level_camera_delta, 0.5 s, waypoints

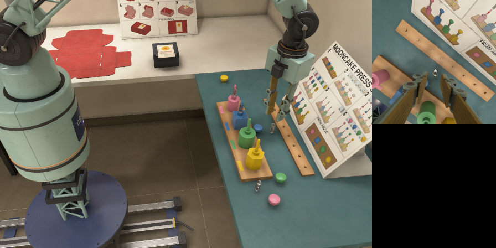R 316 724 863, -2 100 0, 61 1 -79, 36. Base. Camera 1627, 0 67 74, 100 0 0

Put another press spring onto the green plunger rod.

R504555500500501498500 B500500500
